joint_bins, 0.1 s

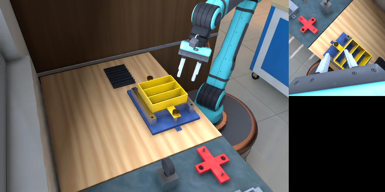R joints -9 -32 122 0 64 154, 425 56 225, 41 6 -91, 53 -83 18, 46. Camera 1054 467 765, -53 -54 -66, -71 70 0

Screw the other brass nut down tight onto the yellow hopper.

done
